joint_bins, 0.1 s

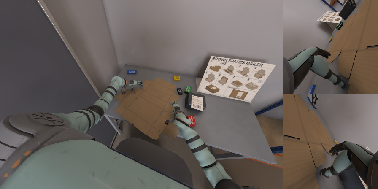R joints 14 15 -40 94 -5 -56 52, 470 -67 24, 37 -6 -93, 88 33 34, 59, tips 11 5 104, 18 76 105, 4 76 105. L joints 26 21 5 59 86 -60 -62, 570 278 26, 35 -13 -93, -62 71 -34, 81, tips 12 10 103, 18 -89 104, 3 -90 105. Torso joints 354. Base. Head 22 52. Camera 75 29 656, 55 23 -80, 37 -93 -1

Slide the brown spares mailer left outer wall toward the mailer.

128 128 128 128 128 128 128 194 128 128 128 128 128 128 128 128 128 127 128 128 130 128 128 129 255 128 128 128 128 128 128 128 128 128 128 128 128 128 128 128
